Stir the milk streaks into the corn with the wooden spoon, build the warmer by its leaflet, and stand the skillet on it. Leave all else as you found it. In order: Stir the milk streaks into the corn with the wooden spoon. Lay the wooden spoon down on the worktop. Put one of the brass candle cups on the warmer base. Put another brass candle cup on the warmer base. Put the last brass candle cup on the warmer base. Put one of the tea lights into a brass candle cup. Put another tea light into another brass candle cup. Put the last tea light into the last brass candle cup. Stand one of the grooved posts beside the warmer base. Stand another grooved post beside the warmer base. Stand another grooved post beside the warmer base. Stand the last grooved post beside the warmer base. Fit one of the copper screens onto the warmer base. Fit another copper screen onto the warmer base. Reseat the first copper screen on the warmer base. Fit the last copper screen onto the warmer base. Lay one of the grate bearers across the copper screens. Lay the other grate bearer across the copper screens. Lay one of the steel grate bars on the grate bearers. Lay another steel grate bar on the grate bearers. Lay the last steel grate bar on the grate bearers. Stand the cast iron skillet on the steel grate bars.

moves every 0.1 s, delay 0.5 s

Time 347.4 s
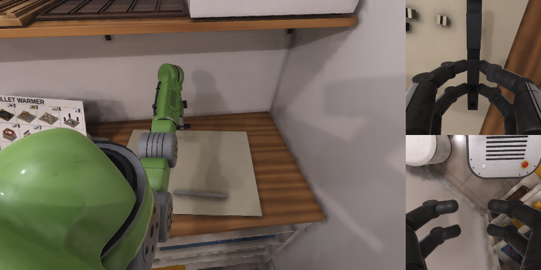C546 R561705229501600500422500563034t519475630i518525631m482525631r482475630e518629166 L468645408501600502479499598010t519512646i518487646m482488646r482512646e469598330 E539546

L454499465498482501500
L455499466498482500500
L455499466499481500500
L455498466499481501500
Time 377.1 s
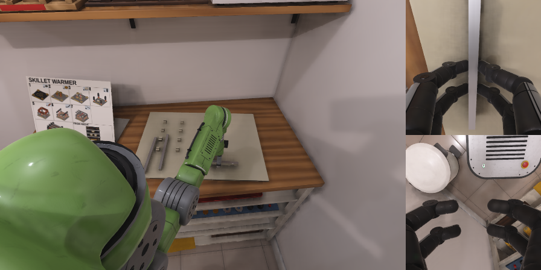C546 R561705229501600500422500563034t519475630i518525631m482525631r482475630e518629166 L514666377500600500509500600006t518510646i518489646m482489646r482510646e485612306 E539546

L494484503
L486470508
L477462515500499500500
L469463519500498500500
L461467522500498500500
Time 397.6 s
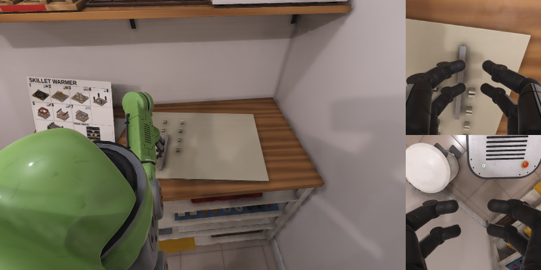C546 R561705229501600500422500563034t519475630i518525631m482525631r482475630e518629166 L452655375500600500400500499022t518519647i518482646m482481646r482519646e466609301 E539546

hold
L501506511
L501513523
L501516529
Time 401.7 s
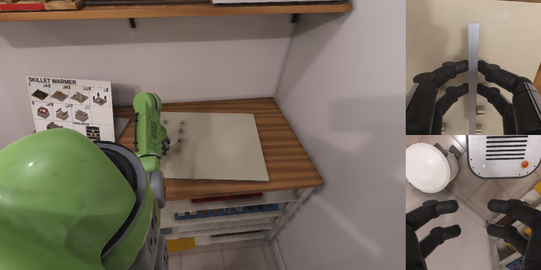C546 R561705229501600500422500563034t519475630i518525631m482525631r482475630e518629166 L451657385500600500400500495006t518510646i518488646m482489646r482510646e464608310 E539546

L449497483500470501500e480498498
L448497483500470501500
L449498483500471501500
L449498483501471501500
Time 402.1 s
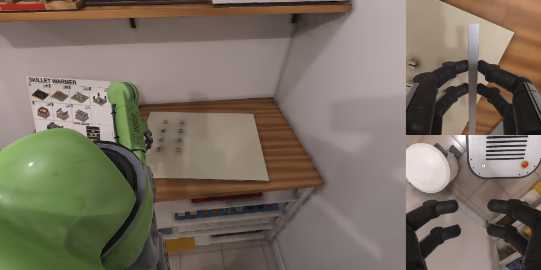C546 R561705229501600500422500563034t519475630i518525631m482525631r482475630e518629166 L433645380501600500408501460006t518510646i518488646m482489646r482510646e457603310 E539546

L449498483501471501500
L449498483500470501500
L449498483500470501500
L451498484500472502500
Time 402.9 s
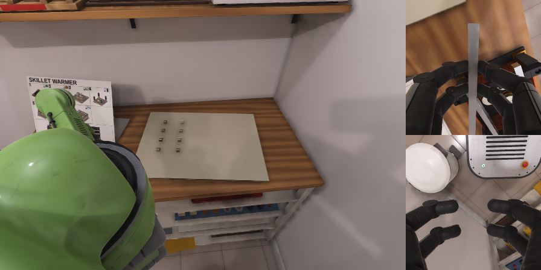C546 R562705229501600500422500563034t519475630i518525631m482525631r482475630e518629166 L388644366501600500474500403006t518510646i518488646m482489646r482510646e436603311 E539546

L499506499
L501501500500500501500
hold
hold
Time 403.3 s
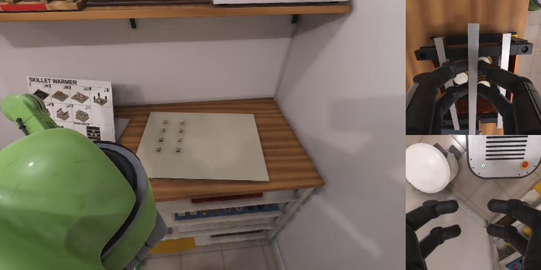C546 R562705229501600500422500563034t519475630i518525631m482525631r482475630e519629167 L371646360501600500508500400006t518510646i518488646m482489646r482511646e427604311 E539546

L502499499500501502500
L502501500
L502502500
L501503500
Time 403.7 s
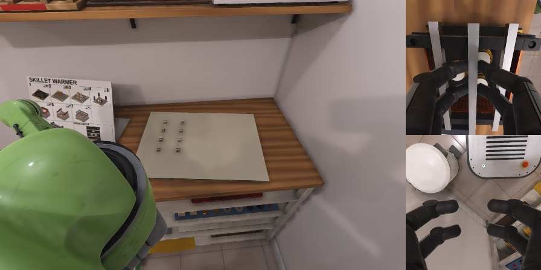C546 R562705229501600500422500563034t519475630i518525631m482525631r482475630e519629166 L370649360500600500510500401006t518510646i518488646m482489646r482510646e426605311 E539546

L501504499
L501504499
L501505499
L501506499
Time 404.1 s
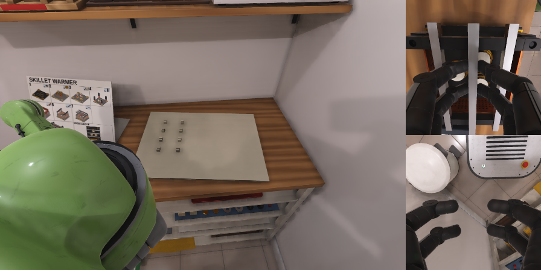C546 R562705229501600500422500563034t519475630i518525631m482525631r482475630e519629167 L370650360499600500510500400006t518510646i518488646m482489646r482510646e427606311 E539546

Lt500479489i500531482
hold
hold
L501500500t500489495i500517493m500516493r500485493
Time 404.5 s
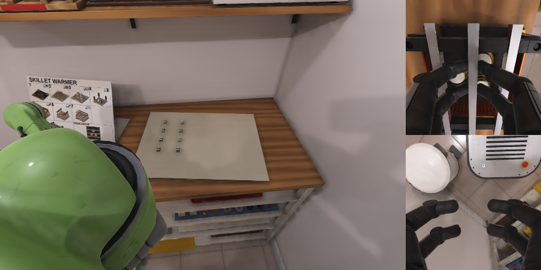C546 R562705229501600500422500563034t519475630i518525631m482525631r482475630e519629166 L370652360499600500510500400006t518510646i518488646m482489646r482511646e428608311 E539546

Lt500499500i500501500m500501500r500499500
Lt500501500i500499500m500499500r500501500
L501500499t500501500i500499500m500499500r500501500
Lt500502499i500498499m500498499r500501499
Lt500502499m500498499r500502499
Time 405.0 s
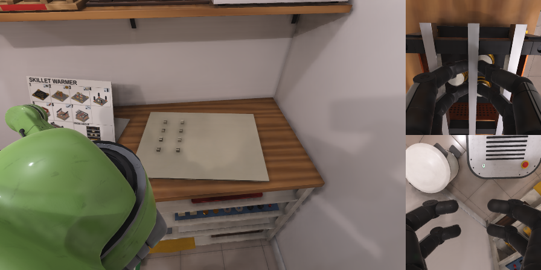C546 R562705229501600500422500563034t519475630i518525631m482525631r482475630e519629167 L370654360499600500510500400006t518510646i518488646m482489646r482511646e428608311 E539546

Lt500503500i500497500m500497500r500503500
hold
Lt500502500
Lt500502500r500502500
Lm500499500
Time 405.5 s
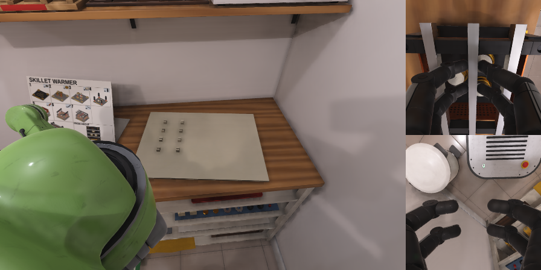C546 R562705229501600500422500563034t519475630i518525631m482525631r482475630e519629166 L370654360499600500510500400011t518513646i518486646m482486646r482513646e428608311 E539546

Lr500501500
hold
L501492500t500507500i500494500m500494500r500506500
L502480501500501500500t500512500i500488500m500488500r500512500
Re501500499 L507473507501504501500e503483504
L516474516502509503500
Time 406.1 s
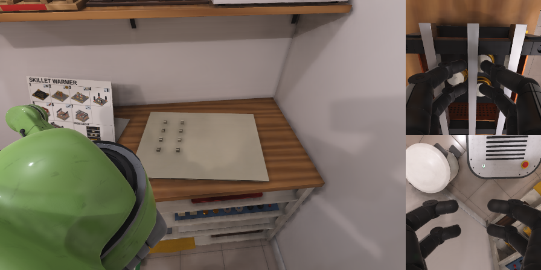C546 R562705229501600500422500563034t519475630i518525631m482525631r482475630e519629167 L370654360498600500510500400018t518517646i518483646m482483646r482517646e428608311 E539546

L526481525504515505500
L535490532506519506500
L540497535506521507500
L542499533506522507500
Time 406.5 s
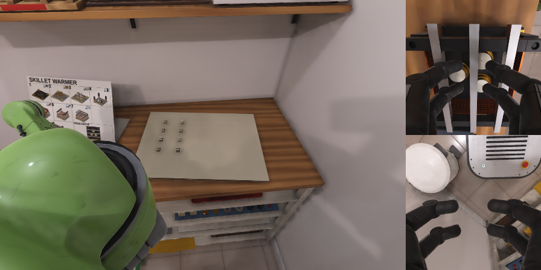C546 R562705229501600500422500563034t519475630i518525631m482525631r482475630e519629166 L371647362498600501507501400037t518527646i518474646m482474646r482526646e428604312 E539546

L544500530506522506500
L545500527505522505500
L547500524504522505500
L549499521504522505500
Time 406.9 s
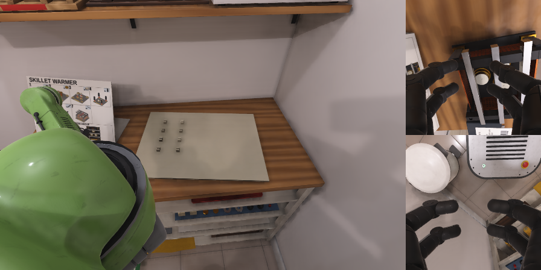C546 R562705229501600500422500563034t519475630i518525631m482525631r482475630e519629166 L384642375490599510480508402041t518529646i518471646m482471646r482529646e437607314 E539546

L550499517503522504500
L551499513502521503500
L552500509501521503500
L552500505499522502500
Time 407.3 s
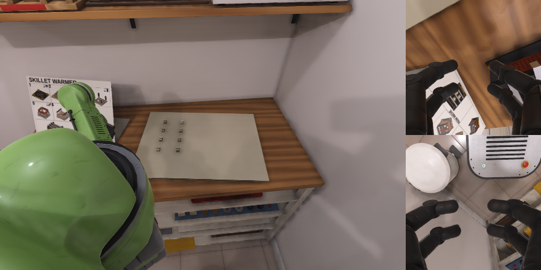C546 R561705229501600500422500563034t519475630i518525631m482525631r482475630e519629166 L403642388486597521449511415042t518529646i518471646m482471646r482529646e447612314 E539546

Re499500500 L553499501498522502500e518498493
L553499497497522502500
L552499492496522501500
L551499488494522501500
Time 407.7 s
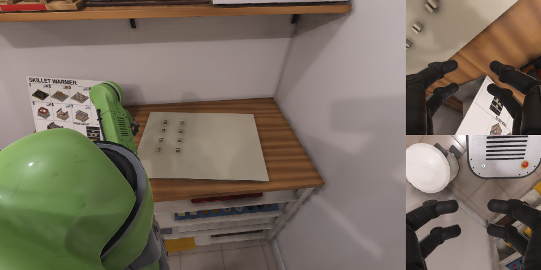C546 R561705229501600500422500563034t519475630i518525631m482525631r482475630e519629166 L425642394488595528424509436042t518529646i518471646m482471646r482529646e457616312 E539546

L551499485493522501500
L549499481492522501500
L548500477491522501500
L545503474490522501500
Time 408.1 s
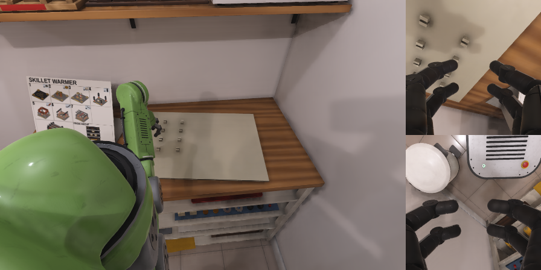C546 R561705229501600500422500563034t519475630i518525631m482525631r482475630e518629166 L448642394494596527407504465042t518529646i518471646m482471646r482529646e465615309 E539546

L542509472490522501500
L538518471490521501500
L531523474491518500500
L521522481493513500500
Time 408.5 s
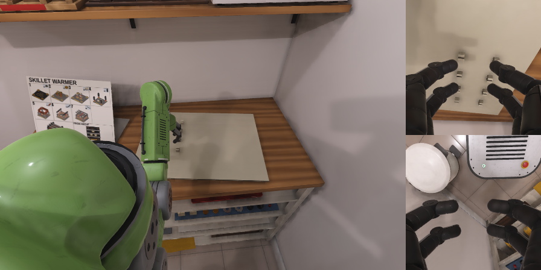C546 R561705229501600500422500563034t519475630i518525631m482525631r482475630e518629166 L470642386499599517400500497042t518529646i518471646m482471646r482529646e471612305 E539546

L511516489496507500500
L504507496
hold
hold
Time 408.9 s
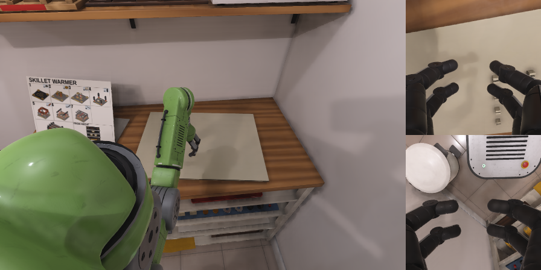C546 R561705229501600500422500563034t519475630i518525631m482525631r482475630e518629167 L486649374500600503404499528042t518529646i518471646m482471646r482529646e475611300 E539546

E498500
E482500
E453500
E419500
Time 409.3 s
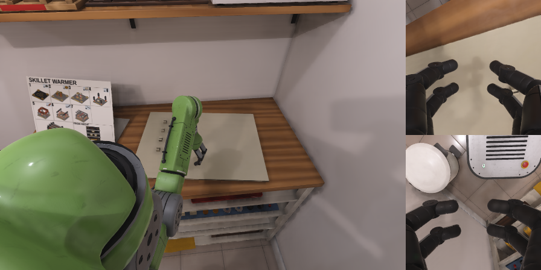C546 R561705229501600500422500563034t519475630i518525631m482525631r482475630e518629166 L489653371500600500406500533042t518529646i518471646m482471646r482529646e476612299 E539546

E391500
E377500
E380500
E399500
E433500
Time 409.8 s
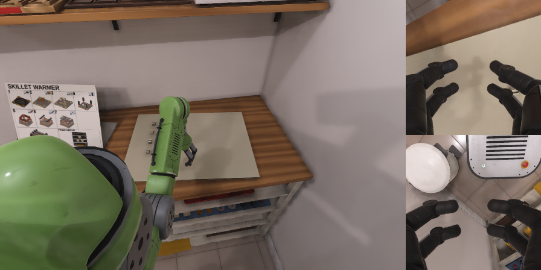C546 R561705239501600500413500550034t519475630i518525631m482525631r482475630e528629170 L467653367500600500402500518042t518529646i518471646m482471646r482529646e466612294 E530546

hold
hold
hold
hold
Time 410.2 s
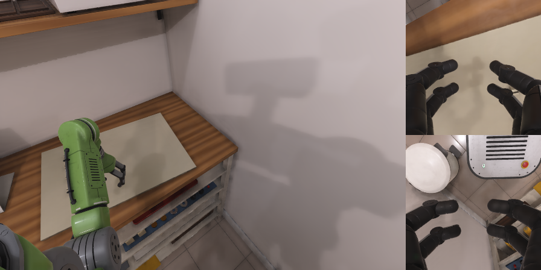C546 R550705267500600501400500501034t519475630i518525631m482525631r482475630e555629191 L406653333500600500405500468042t518529646i518471646m482471646r482529646e440612268 E501546

hold
hold
hold
B498500499
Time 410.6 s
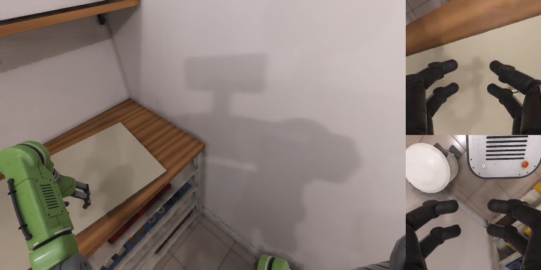C546 R545705272500600501401500489034t519475630i518525631m482525631r482475630e560629197 L394653321500600500410500457042t518529646i518471646m482471646r482529646e436612261 E494546

B495502497
B491503494
B487505492
L500499497 B483506489
B479508486
B474509484
B470511482
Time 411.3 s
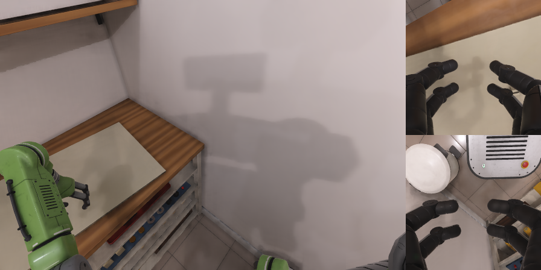C546 R545705272500600500401500489034t519475630i518525631m482525631r482475630e559629196 L394653321500600500410500457042t518529646i518471646m482471646r482529646e436612259 E494546

B467512479
B464514476
B460515474
B456516472
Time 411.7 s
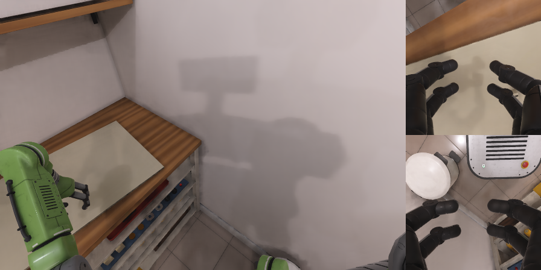C546 R545705272500600501401500489034t519475630i518525631m482525631r482475630e559629195 L394653321500600500410500457042t518529646i518471646m482471646r482529646e436612259 E494546

B453518470
B450519468
B447520466
B444521464
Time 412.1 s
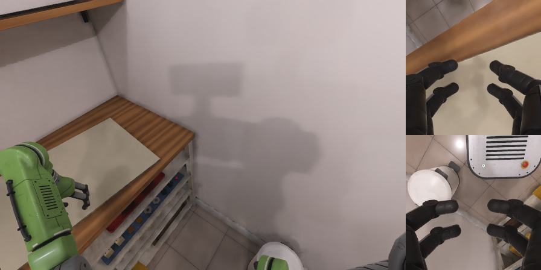C546 R545705272500600501401500489034t519475630i518525631m482525631r482475630e559629194 L394653321500600500410500457042t518529646i518471646m482471646r482529646e436612258 E494546

B442523462
B440524461
B438524460
B435525458
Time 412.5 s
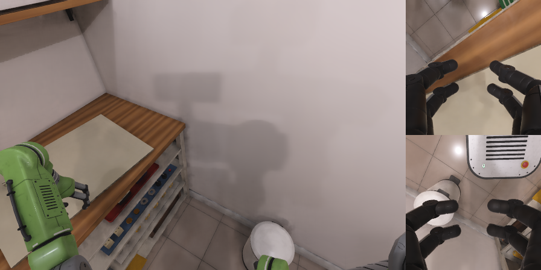C546 R545705272500600501401500489034t519475630i518525631m482525631r482475630e558629193 L394653321500600500410500457042t518529646i518471646m482471646r482529646e436612258 E494546

B434526457
B433526457
B432526456
B431527455
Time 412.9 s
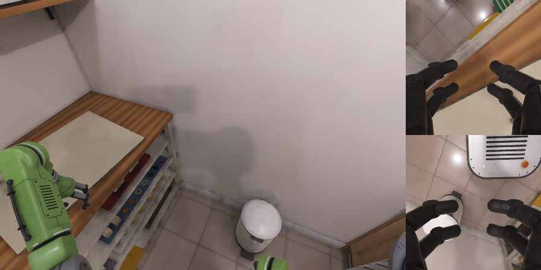C546 R545705272500600501401500489034t519475630i518525631m482525631r482475630e558629193 L394653321500600500410500457042t518529646i518471646m482471646r482529646e436612258 E494546

B430528454
B430528455
B430528455
B429528454
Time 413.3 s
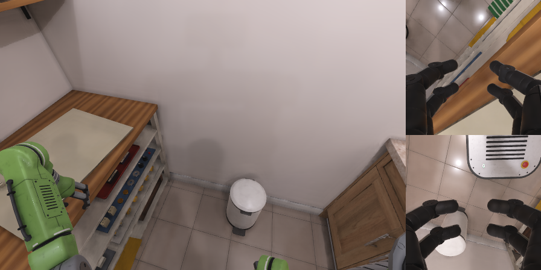C546 R545705272500600501401500489034t519475630i518525631m482525631r482475630e558629193 L394653321500600500410500457042t518529646i518471646m482471646r482529646e436612258 E494546

B430528454
B430527455
B431527456
B432527456
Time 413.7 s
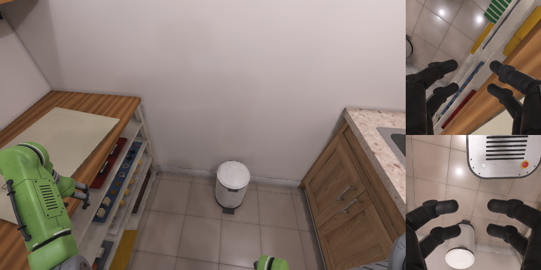C546 R545705272500600501401500489034t519475630i518525631m482525631r482475630e558629192 L394653321500600500410500457042t518529646i518471646m482471646r482529646e435612258 E494546

B434526457
B436525458
B437524460
B439524461
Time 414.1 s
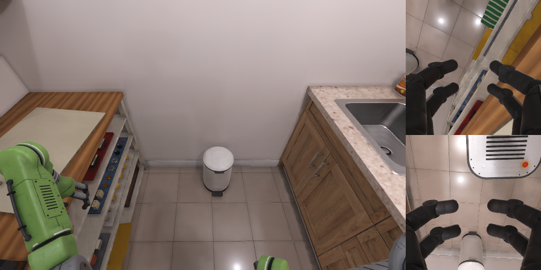C546 R545705272500600501401500489034t519475630i518525631m482525631r482475630e558629193 L394653321500600500410500457042t518529646i518471646m482471646r482529646e436612258 E494546

B441523462
B444522463
B446520465
B449519467
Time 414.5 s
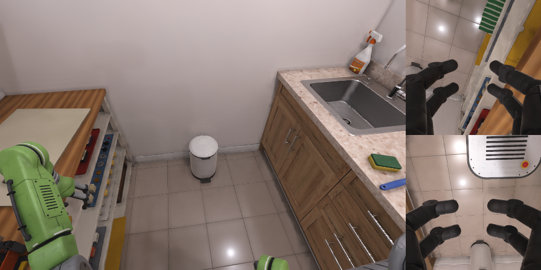C546 R545705273500600501401500489034t519475630i518525631m482525631r482475630e558629194 L394653321500600500410500457042t518529646i518471646m482471646r482529646e436612259 E494546

B452518469
B455517471
B458516473
B462514476
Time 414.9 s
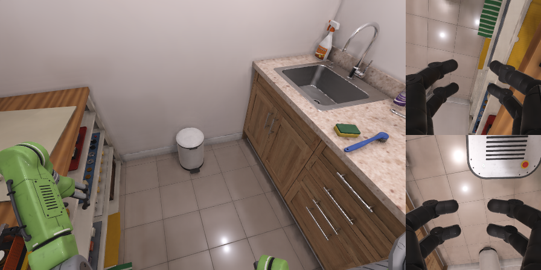C546 R545705273500600501401500489034t519475630i518525631m482525631r482475630e559629194 L394653321500600500410500457042t518529646i518471646m482471646r482529646e436612259 E494546

B465513478
B469511480
B473510482
B477508485
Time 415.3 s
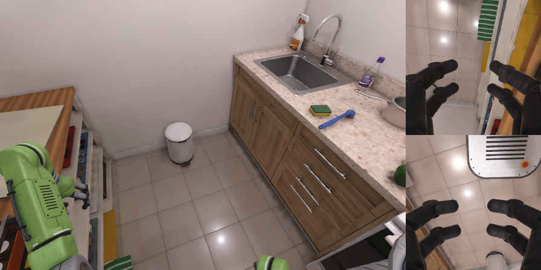C546 R545705273500600501401500489034t519475630i518525631m482525631r482475630e559629195 L394653321500600500410500457042t518529646i518471646m482471646r482529646e436612259 E494546

B481507488
B485505491
B489504493
B494503496
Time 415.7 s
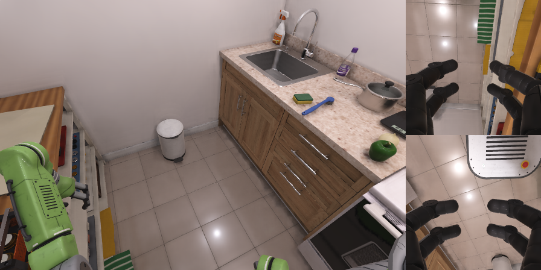C545 R546705273500600501401500489034t519475630i518525631m482525631r482475630e559629196 L394653321500600500410500457042t518529646i518471646m482471646r482529646e436612260 E494546

B498501498
B499495497
B498487493
B497479487
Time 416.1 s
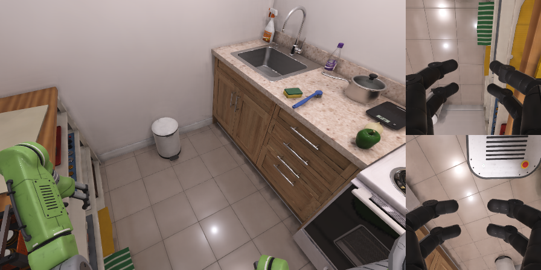C546 R546705273500600501401500489034t519475630i518525631m482525631r482475630e560629197 L394653321500600500410500457042t518529646i518471646m482471646r482529646e436612261 E494546

B495472482
B494464477
B492457473
B491451469
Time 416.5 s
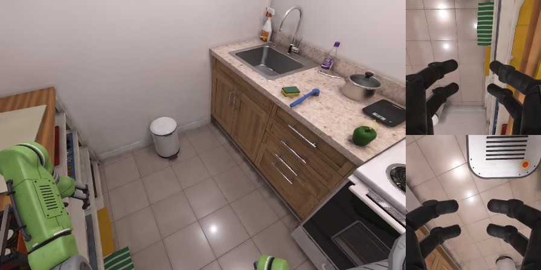C546 R546705272501600501401501489034t519475630i518525631m482525631r482475630e562629197 L395653321501600500410501457042t518529646i518471646m482471646r482529646e439612261 E494546

B490446465
B489441462
B488437460
B487435458
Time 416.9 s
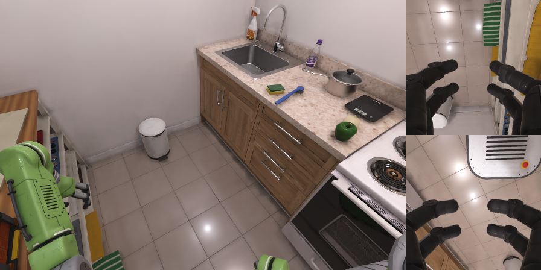C546 R546705272500600501401500489034t519475630i518525631m482525631r482475630e563629197 L395653321501600500410501457042t518529646i518471646m482471646r482529646e440612261 E494546

B487433457
B487432456
B487432457
B487434458
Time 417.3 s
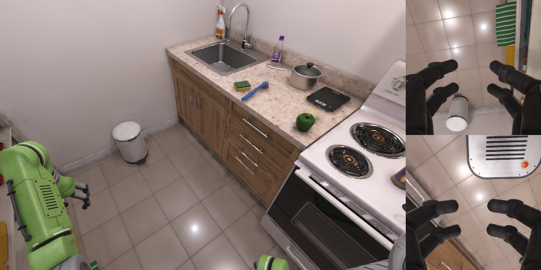C546 R546705272500600501401500489034t519475630i518525631m482525631r482475630e564629196 L395653321501600500410501457042t518529646i518471646m482471646r482529646e441612261 E494546

B487437460
B488440461
B489444464
B491449467
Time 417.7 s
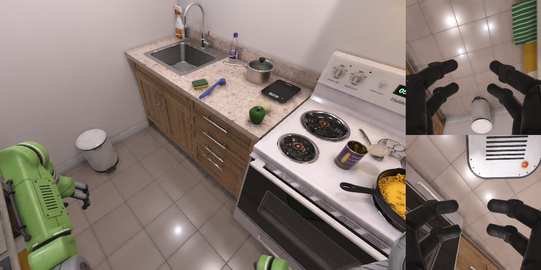C546 R545705272500600501401500489034t519475630i518525631m482525631r482475630e563629196 L394653321500600500410500457042t518529646i518471646m482471646r482529646e440612261 E494546

B492455471
B493462476
B495470481
B496477485
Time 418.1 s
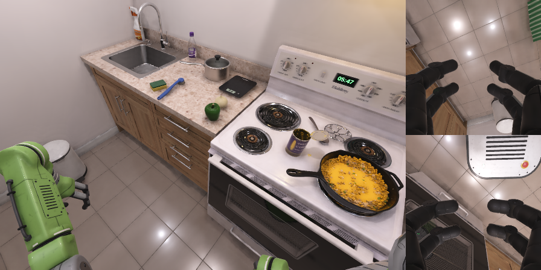C546 R545705272500600501401500489034t519475630i518525631m482525631r482475630e562629196 L394653321500600500410500457042t518529646i518471646m482471646r482529646e439612261 E494546

B497485490
B499493495
hold
hold
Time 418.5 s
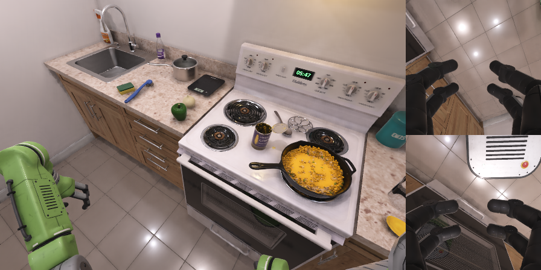C546 R545705272500600501401500489034t519475630i518525631m482525631r482475630e560629197 L393653321500600500410500457042t518529646i518471646m482471646r482529646e436612261 E494546

hold
hold
hold
hold
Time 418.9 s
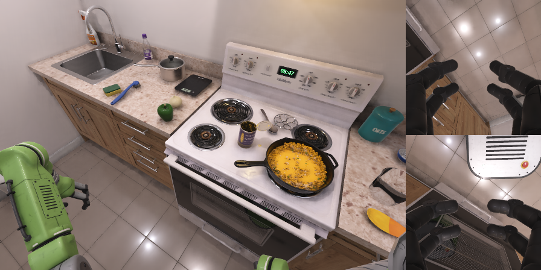C546 R545705272500600501401500489034t519475630i518525631m482525631r482475630e559629198 L393653321500600500410500457042t518529646i518471646m482471646r482529646e435612261 E494546

Rt500496504i500504504m500504504r500496504
Rt500485512i500517513m500517513r500483513
Rt500470516i500535516m500535516r500465516
Rt500462512i500538512m500537512r500462512
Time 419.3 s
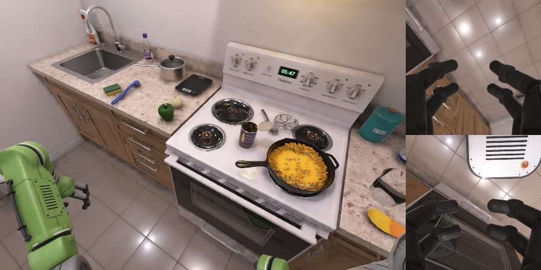C546 R546705272500600501401500489034t519475630i518525631m482525631r482475630e560629197 L394653321500600500410500457042t518529646i518471646m482471646r482529646e437612261 E494546

Rt500468504i500531503m500530503r500469503
Rt500481499i500517499m500517499r500483499
Rr500493499
hold
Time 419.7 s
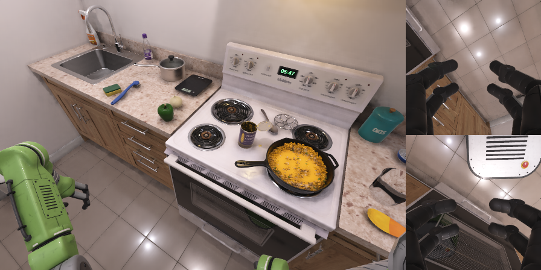C546 R545705272500600501401500489054t519465639i518535640m482536640r482464640e560629197 L394653321500600500410500457042t518529646i518471646m482471646r482529646e436612261 E494546

R500499500t499502500i500498500m500498500r500502500
R499483507t499512500i500492500m500492500r500508500
R497464516t500514500i500488500m500488500r500512500
R495454521i500489500m500489500r500512500
